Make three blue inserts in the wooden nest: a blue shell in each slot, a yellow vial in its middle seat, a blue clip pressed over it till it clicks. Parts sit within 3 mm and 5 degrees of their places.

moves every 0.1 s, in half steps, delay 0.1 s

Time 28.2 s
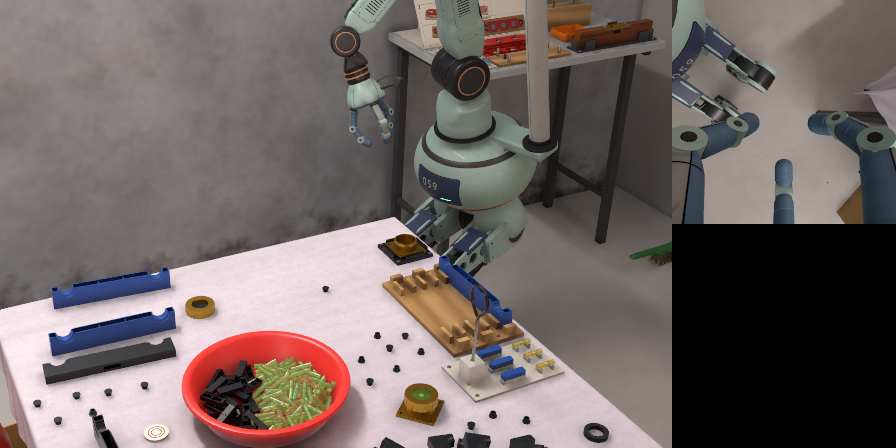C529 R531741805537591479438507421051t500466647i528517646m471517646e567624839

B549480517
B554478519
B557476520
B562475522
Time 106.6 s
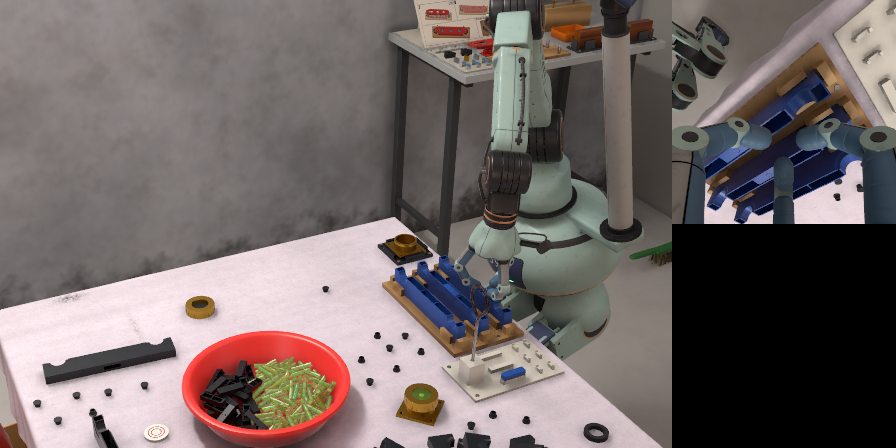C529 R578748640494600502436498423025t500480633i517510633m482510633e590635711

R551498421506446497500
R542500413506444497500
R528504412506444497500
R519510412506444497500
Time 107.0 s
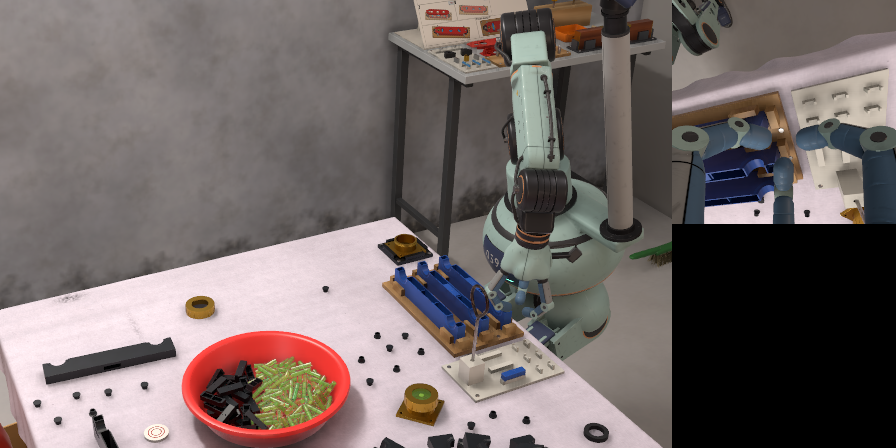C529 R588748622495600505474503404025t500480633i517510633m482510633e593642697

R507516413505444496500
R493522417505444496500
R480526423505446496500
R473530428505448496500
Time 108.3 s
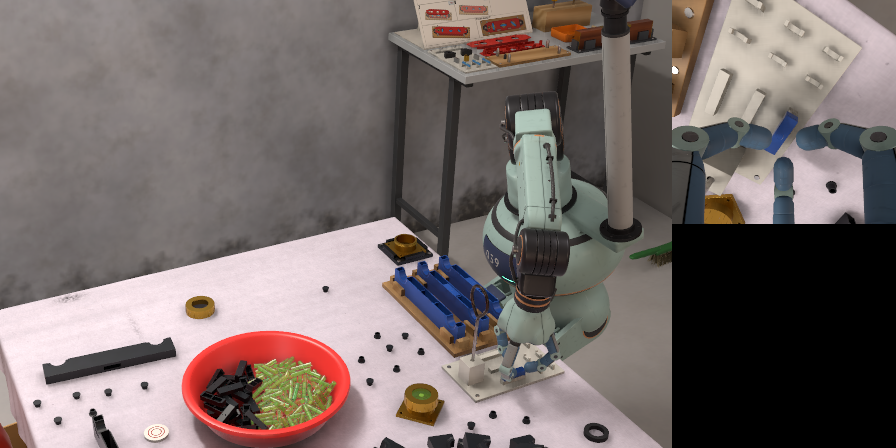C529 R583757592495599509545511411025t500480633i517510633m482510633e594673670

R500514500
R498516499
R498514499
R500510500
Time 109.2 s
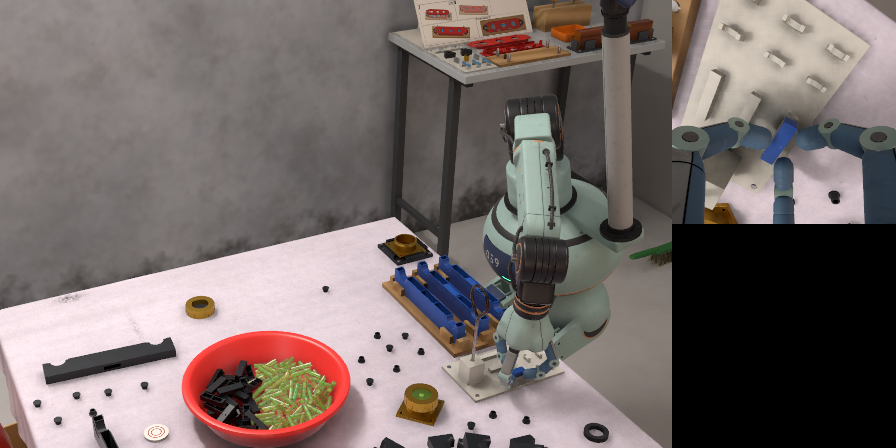C529 R583761592495599509544511411024t500480633i517510633m482510633e594674670

Rt500505500i496497500m504498500
Rt500500499i499499499m501499499
Rt500500498i499499498m501499498
hold
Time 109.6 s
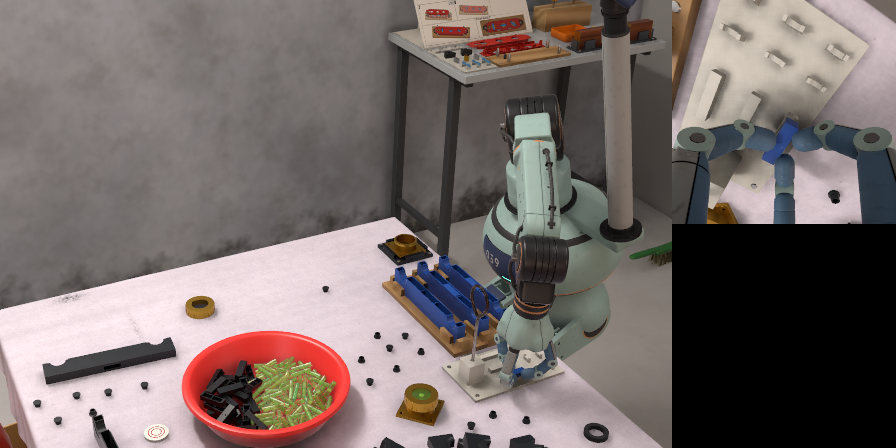C529 R583760592495599509544510411017t500483633i514509633m486509633e594674670

Rt500503499i498498499m502498499
hold
hold
hold
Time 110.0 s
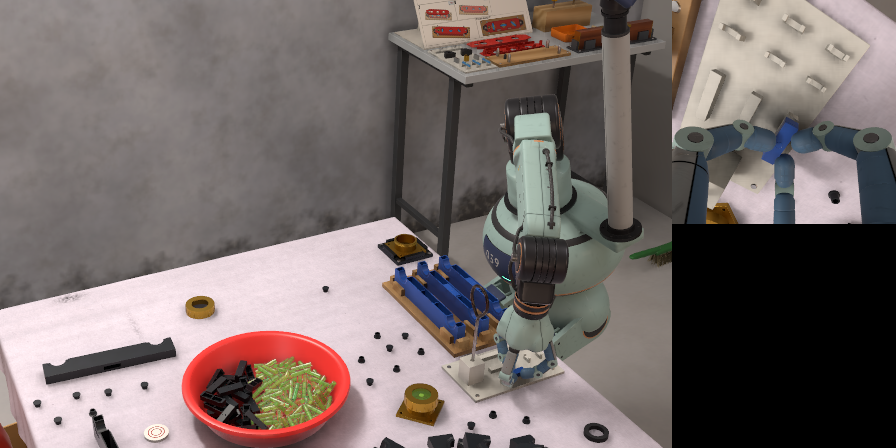C529 R583760592495599509544510411016t500483633i513508632m487508632e594674670

R500498500
R501490498
R501480498
R500484500501500498500
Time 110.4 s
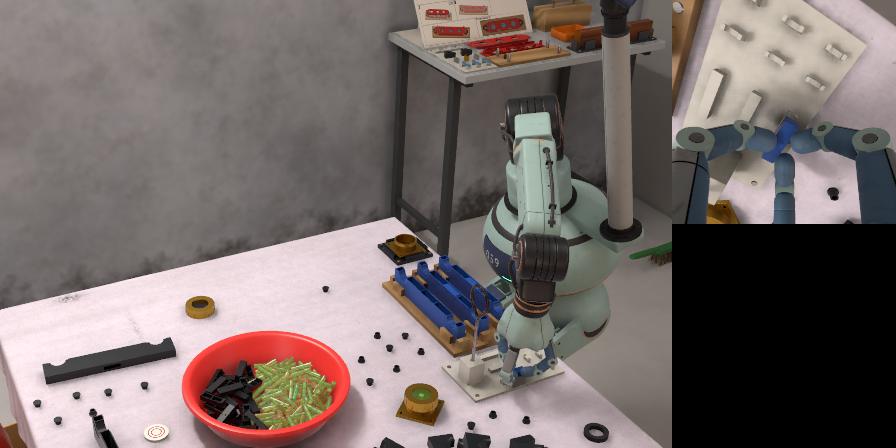C529 R583759592495599509544510411015t500484633i512508632m487508632e594674670

hold
hold
hold
R505488515497508501500
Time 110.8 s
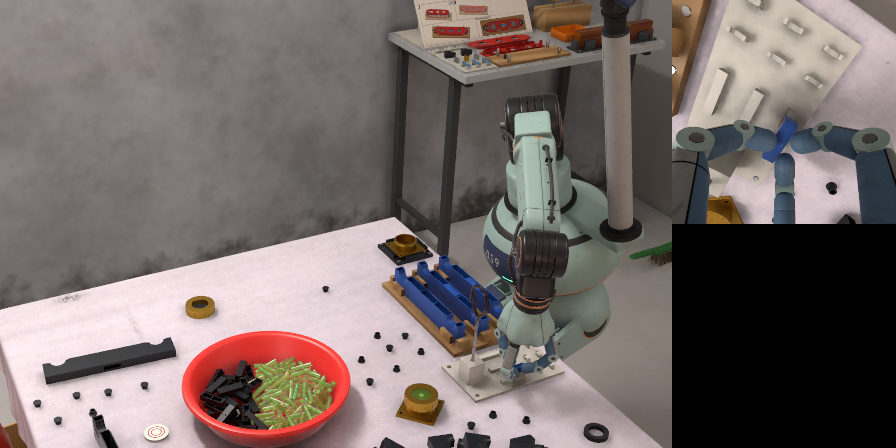C529 R583758592496599510545511411015t500484633i512508632m487508632e594673670

R510476531496520502500
R514464552495534504500
R513462568495544504500
R506464577494550503500
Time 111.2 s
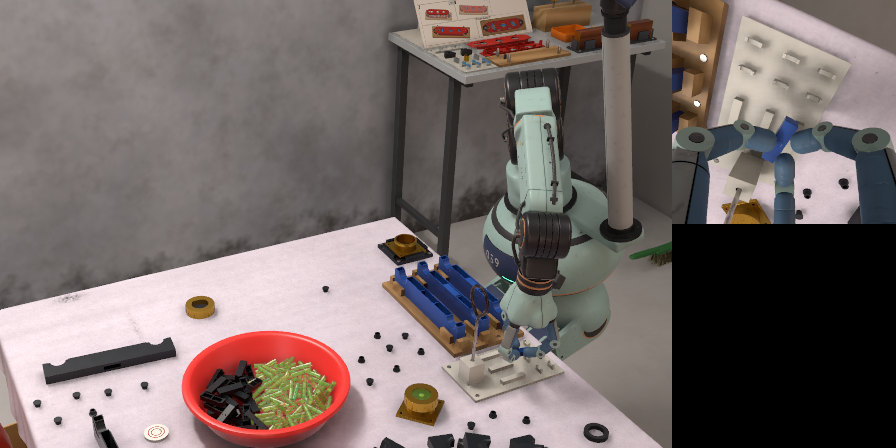C529 R585752600495600507527508404015t500484633i512508632m487508632e594663676

R497466584494554503500
R485472584494554503500
R475478585494556503500
R463488587495556501500
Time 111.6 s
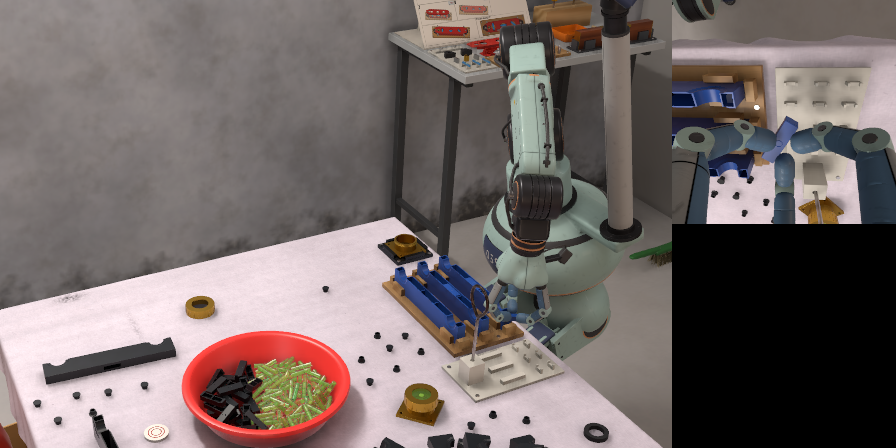C529 R583746618494600503487503401015t500484633i512508632m487508632e593646692

R451496583495554501500
R442500575495554501500
R435504566495554501500
R427508557495554501500
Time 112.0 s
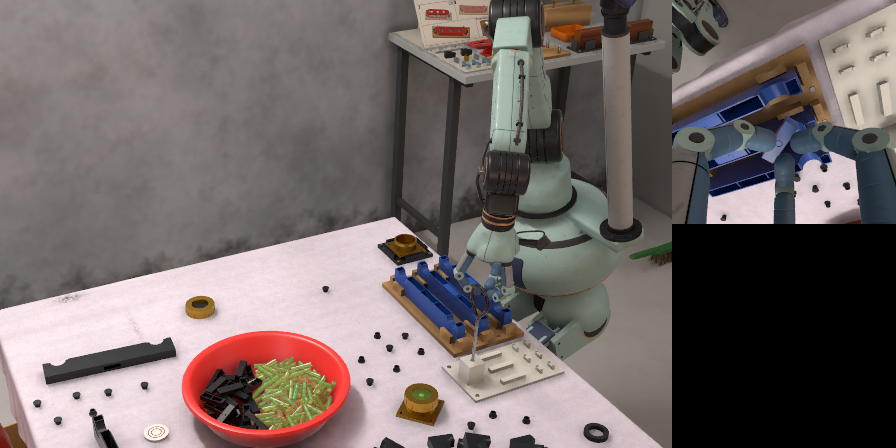C529 R572745635494600501448498414015t500484633i512508632m487508632e589637706

R424512543495554501500
R424516527495552501500
R425518516495548501500
R438516507496536500500
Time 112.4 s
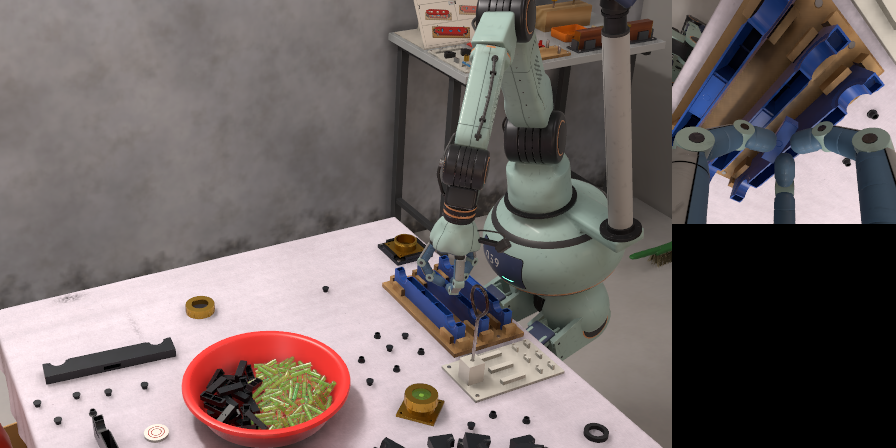C529 R556748643494600498419494442015t500484633i512508632m487508632e585636712

R453512500496526500500
R476506497497514501500
hold
hold
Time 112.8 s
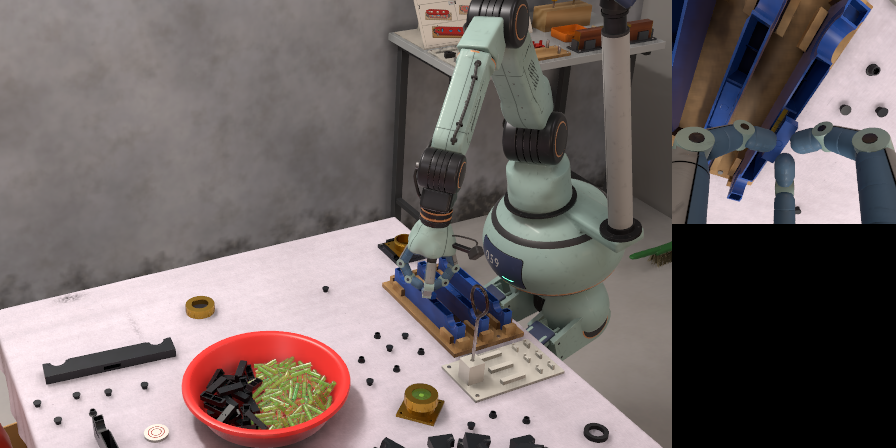C529 R547750644494600497410493456015t500484633i512508632m487508632e581638711

hold
R502502501
R504504500499498502500
R504506500
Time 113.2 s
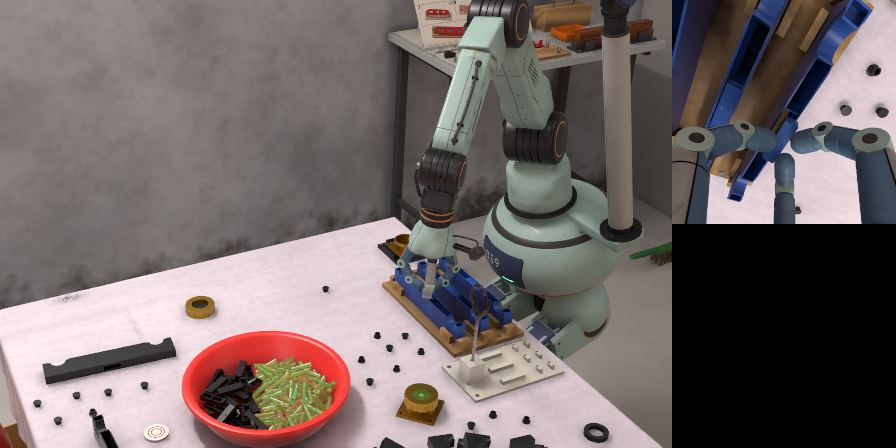C529 R548750644494600497411493456015t500484633i512508632m487508632e581638711

R503506499500498500500
R502506501
R502504501
R500504500
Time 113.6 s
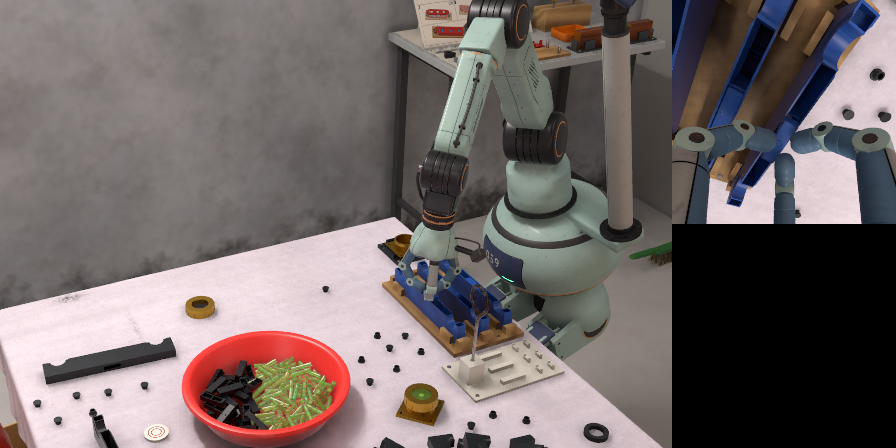C529 R548751644493600497411493455015t500484633i512508632m487508632e581638711

R500506500
hold
R500504500
hold
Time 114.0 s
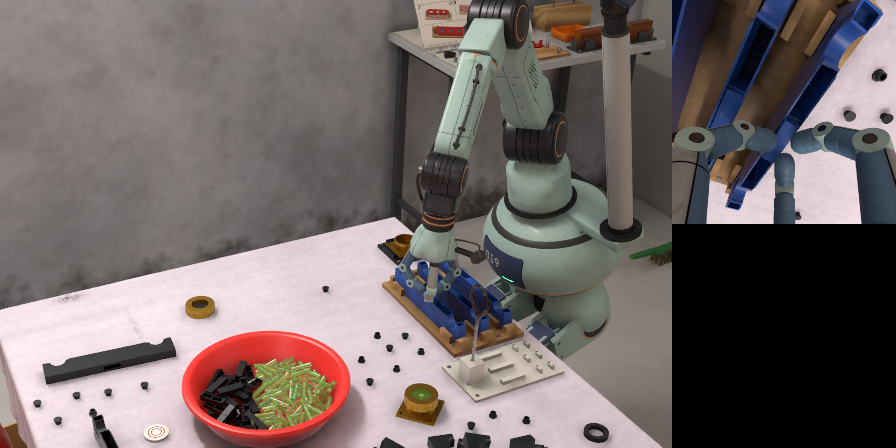C529 R548752644493600497411493455015t500484633i512508632m487508632e581638710

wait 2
Rt500501500i500499500m500499500
Rt500501500i499500500m500500499
Rt500498500i502501500m498501500
R500500500t500495500i504502500m496502500
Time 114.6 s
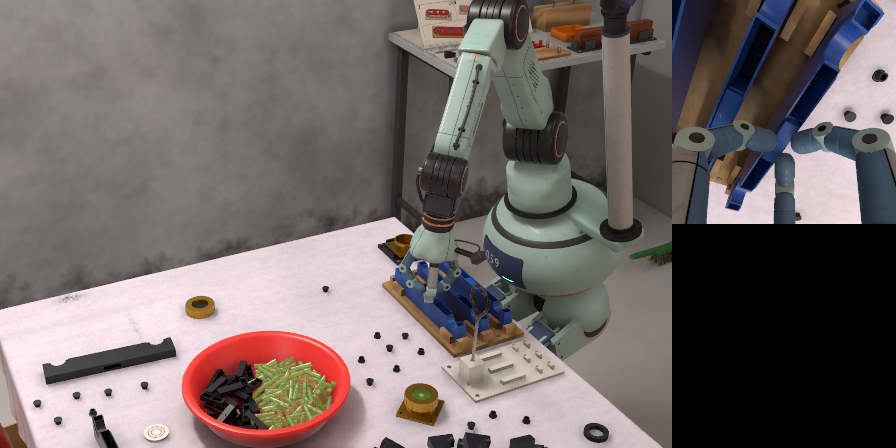C529 R548752644494600497411493455015t500484633i512508632m487508632e581638710

hold
Rt500497500i504502500
Rm498501500
hold
